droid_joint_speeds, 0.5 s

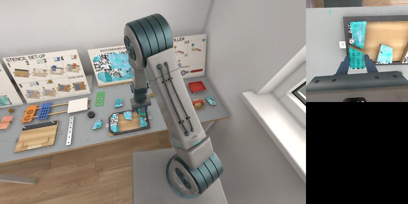R joints -28 39 -6 123 12 19 2, 442 168 846, 0 1 -100, -17 98 1, 42. Torso joints 563. Base. Camera -5 143 1564, 58 -6 -82, -10 -99 0

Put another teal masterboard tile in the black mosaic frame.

[0.01, 0.05, 0.02, 0.00, 0.01, -0.06, -0.01, 0.63, 0.000, 0.000, 0.000, 0.000]
